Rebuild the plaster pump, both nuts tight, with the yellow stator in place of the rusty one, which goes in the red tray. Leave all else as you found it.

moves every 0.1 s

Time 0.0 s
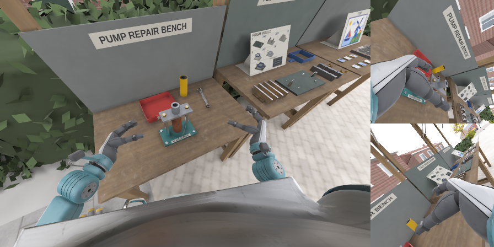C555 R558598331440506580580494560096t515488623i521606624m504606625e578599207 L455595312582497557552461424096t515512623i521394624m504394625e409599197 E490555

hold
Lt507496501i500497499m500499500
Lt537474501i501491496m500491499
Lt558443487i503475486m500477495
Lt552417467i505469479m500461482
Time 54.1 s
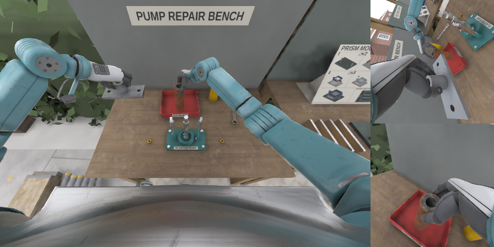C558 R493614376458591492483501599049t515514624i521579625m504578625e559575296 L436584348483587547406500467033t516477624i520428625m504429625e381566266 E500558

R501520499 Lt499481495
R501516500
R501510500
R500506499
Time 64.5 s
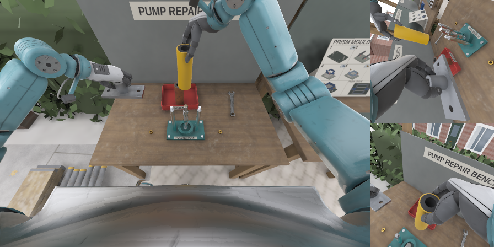C558 R501557358458591493483500599049t514514624i521578625m504577625e573558307 L436583348484587547406500467033t515477624i520429626m504429625e380566270 E500558

B449498500
Lt501481495i501511497 B457498500
B470499500
B486500500
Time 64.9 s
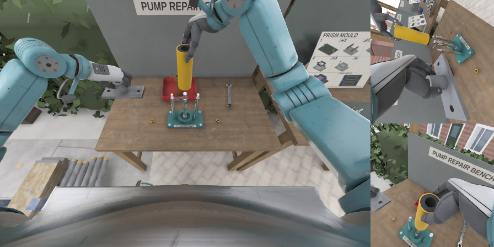C558 R501556358458591493483500599049t514513624i521578625m504577625e573558305 L436583348483587547406500467033t515477624i521429625m504429625e380566268 E500558

hold
hold
hold
hold
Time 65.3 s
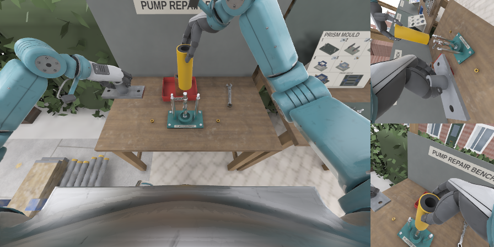C558 R501557358458591492484501599049t514513624i521578625m504577625e573558303 L435583348483587547406500467033t516477624i521429625m504429625e380566266 E500558

hold
hold
Rt505530493
hold
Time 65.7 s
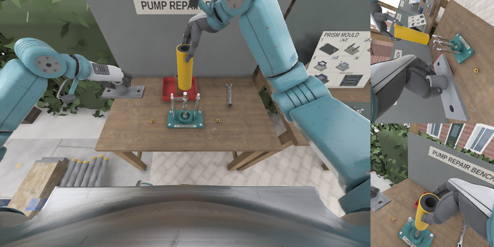C558 R501557358458591492483501599049t514513624i521578625m504577625e573557303 L436583348484587547406500467033t516477624i521429625m504429625e381566266 E500558

hold
R501506499
R501515499
R501517499
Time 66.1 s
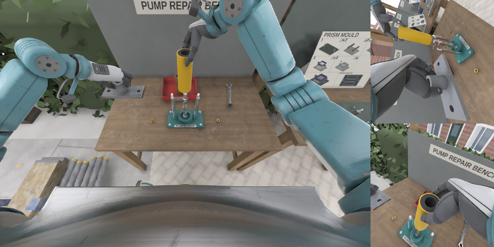C558 R501562358458591492483501599049t515513624i521578625m504577625e574560302 L436583348484587547406500467033t516477624i521429625m504429625e381566266 E500558

R501511499
R500505498
hold
hold
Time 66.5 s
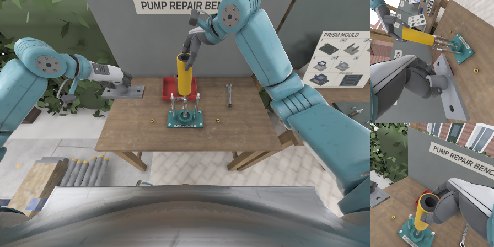C558 R501565358458591493484501599049t515514624i521578625m504577625e574562301 L436583348484587547406500467033t516477624i521429625m504429625e381566266 E500558

hold
R501499500500500499500
R501502501501500498500
R501505501
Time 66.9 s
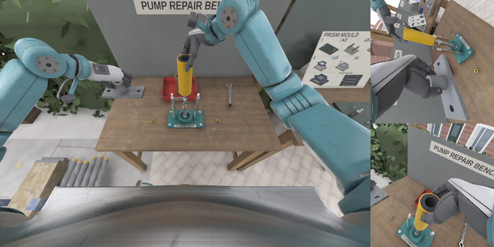C558 R501566358460591493483500599049t515514624i521578625m504577625e574562301 L436583348484587547406500467033t516477624i521429625m504429625e381566266 E500558

R501508500
R501510499
R501511499
R501511499
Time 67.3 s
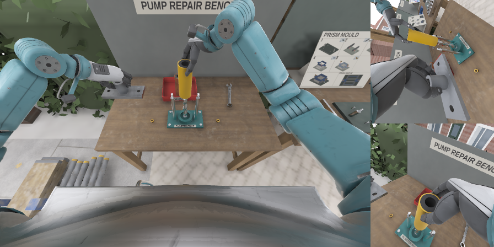C558 R501571358460591493484500599049t515514624i521578625m504577625e575565300 L436583348484587547406500467033t516477624i521429625m504429625e381566266 E500558

R501511499
R501506499
hold
hold
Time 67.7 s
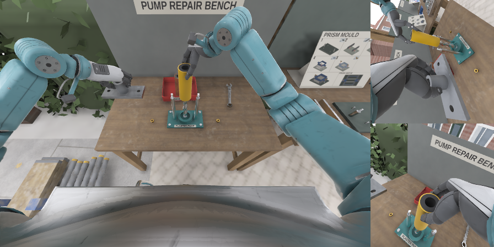C558 R502575358460591493483500599049t515514624i521578625m504577625e575568299 L436583348484587547406500467033t516477624i521429625m504429625e381566266 E500558

hold
hold
R500498500
R500500499
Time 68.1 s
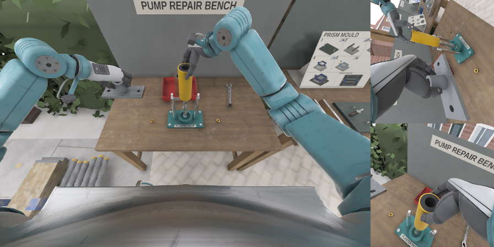C558 R501575358460591493484500599049t515514624i521578625m504577625e575568299 L436583348484587547406500467033t516477624i521429625m504429625e381566266 E500558

R500502499
R500503499
R500503499
R501502499
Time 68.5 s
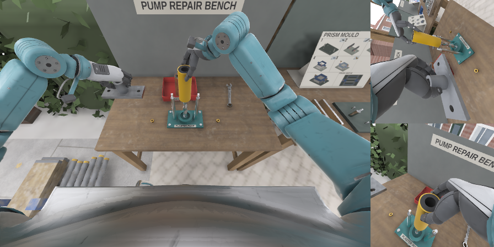C558 R501577358460591493483500599049t516514624i521578625m504577625e575569298 L436583348484587547406500467033t516477624i521429625m504429625e381566266 E500558

R501502499
hold
hold
hold
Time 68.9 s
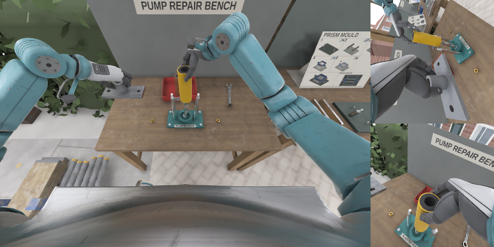C558 R501577358460591493483500599049t517513624i521578625m504577625e575569298 L436583348484587547406500467033t516477624i521429625m504429625e381566266 E500558

hold
hold
hold
hold
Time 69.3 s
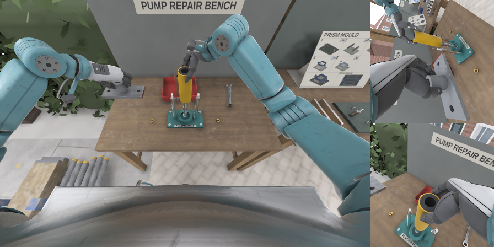C558 R501578358460591493484500599049t516514624i521578625m504577625e575569298 L436583348484587547406500467033t516477624i521429625m504429625e381566266 E500558

R501496500500500500500t502530493m501489498
hold
R500496499
hold
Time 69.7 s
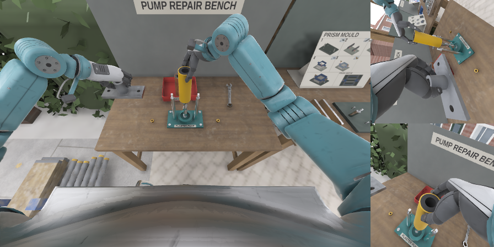C558 R501578358460592493484500599049t514514624i521578625m504578626e575569298 L436583348484587547406500467033t516477624i521429625m504429625e381566266 E500558

hold
R501503499
R502511499
R502521499
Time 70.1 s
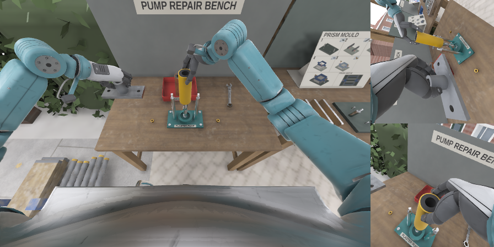C558 R502582358460591493483500599049t514514624i521578625m504578626e576571297 L436583348484587547406500467033t516477624i521429625m504429625e381566266 E500558

R501526500
R500530499
R500530499
R501530499
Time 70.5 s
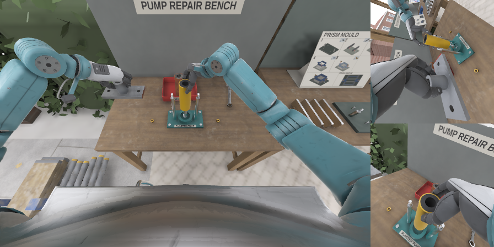C558 R501596358460592493483500599049t514514624i521578625m504578626e576577293 L436583348484587547406500467033t516477624i521429625m504429625e381566266 E500558

R501530499
R501530499
R500528499
R500522499e501507494
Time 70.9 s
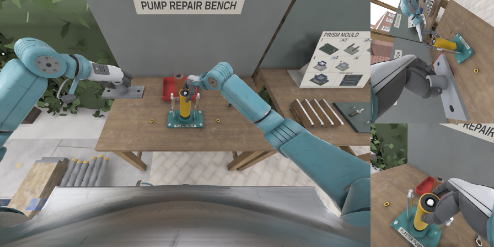C558 R502609358460592493483501599049t514514624i521578625m504578626e576582288 L436583348484587547406500467033t516477624i521429625m504429625e381566266 E500558

R500515499e501504496 Lt502481495i499511497m500509496
R501506499t505530493m501488497e501501498
R501500499e501500500
Re501499501
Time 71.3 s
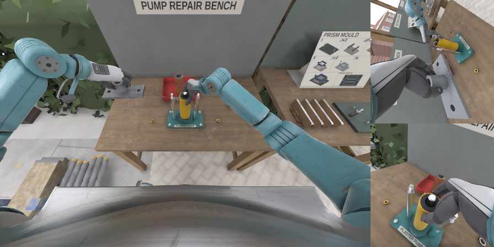C558 R502613358460591493483500599049t515514624i521578625m504578626e577584287 L436583348483587547406500467033t517478624i521429625m504430624e381566266 E500558

hold
Lt499480495i499510498
hold
hold
R500496499
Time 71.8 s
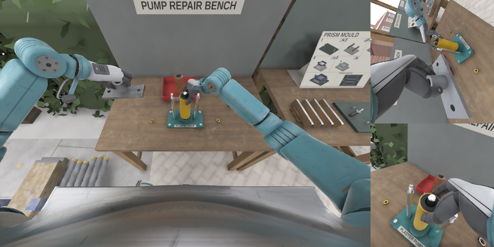C558 R502613358460592493484500599049t515514624i521578625m504577626e577584287 L436583348484587547406500467033t517477624i520429625m504430624e381566266 E500558

hold
hold
Lt498481495i500511498m501508497
hold
hold
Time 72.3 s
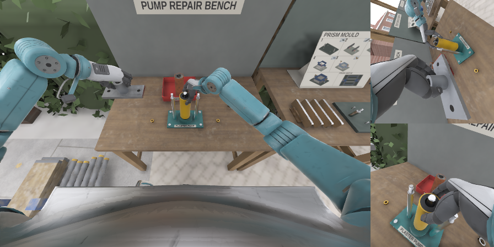C558 R502613358460592493484500599049t515514624i521578625m504577626e577584287 L436583348484587547406500467033t516477624i520429625m505429625e381566266 E500558

R501499500
R501500500
R501501500
R501500500
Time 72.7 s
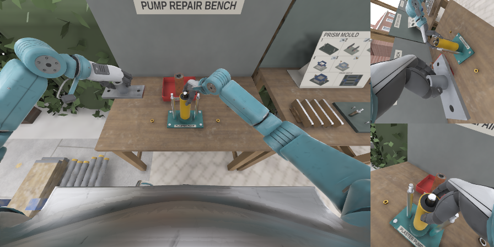C558 R502614358460591493484500599049t515514624i521578625m504577626e577584287 L436583348484587547406500467033t516477624i520429625m505429625e381566266 E500558

R501500500
R500500499
R500501499
hold
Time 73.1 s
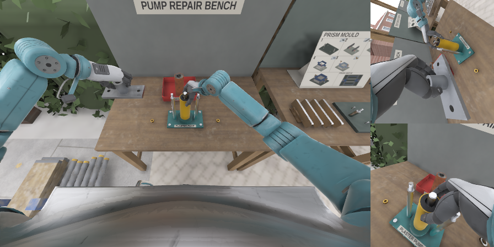C558 R502615358460592493484500599049t515514624i521578625m504577626e576584287 L436583348484587547406500467033t516477624i520429625m505429625e381566266 E500558

hold
hold
R500502499t502523496i499485498m501491498
R500504499t501508499i500495499m500497499
Rt500499500i500501500m500501500
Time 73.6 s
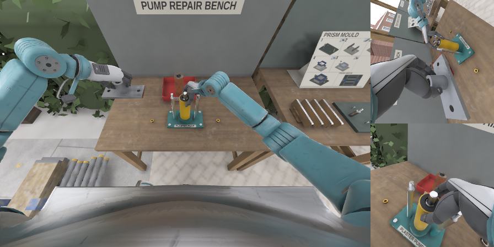C558 R501616358460591493483500599050t515513624i521579625m504577626e576585286 L436583348484587547406500467033t516477624i520429625m505429625e381566266 E500558

Rt500499500
Rt500499500i500502500m500502500
R501500500t500498500i500502500m500503500
R501494500t500495500i500506500m500506500
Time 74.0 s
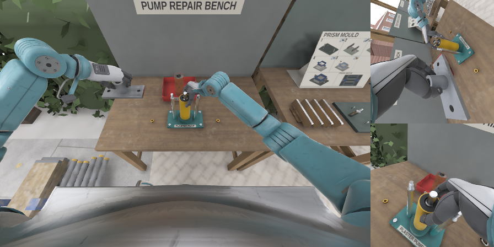C558 R502616359460591493484500599056t515510624i521581625m504581626e576585286 L436583348484587547406500467033t516477624i520429625m505429625e381566266 E500558

R501486500t500490500i500510500m500510500
R500478499t500488500i500513500m500513500
R501472500t500492500i500509500
R506466501i500504500 Lt498481495m500508498
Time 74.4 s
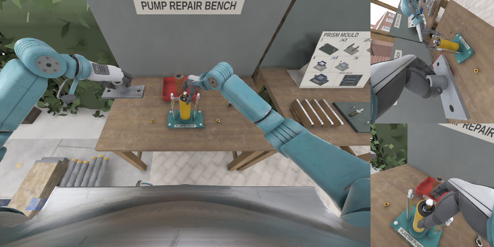C558 R502606359460591493484500599080t515499625i521594626m504593626e577582289 L436583348484587547406500467033t516477624i520429625m505429625e381566266 E500558

R513465501
R528472499t500501500
R542484497e533492494
R551495496500500501500
